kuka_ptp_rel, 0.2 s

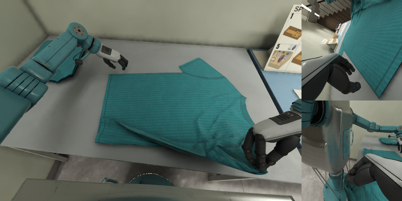R joints 64 89 -62 133 132 -78 -31, 218 -255 161, -61 3 -79, 14 99 -7, 0, tips 14 40 125, 21 46 124, 5 50 126. L joints 74 26 -51 47 94 -72 -93, 659 199 52, 30 -7 -95, 6 100 -6, 35, tips 15 -22 124, 21 -72 125, 4 -72 125. Torso joints 252. Base. Head 3 56. Camera 162 4 494, 56 3 -83, 5 -100 0

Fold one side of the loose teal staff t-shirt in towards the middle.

R: PTP_REL {A1 -1.16, A2 1.51, A3 -0.89, A4 1.25, A5 0.43, A6 1.09, A7 -0.94}
L: PTP_REL {A1 -0.02, A2 0.03, A3 0.00, A4 0.08, A5 0.00, A6 0.01, A7 0.04}
L: GRIP(35.2)
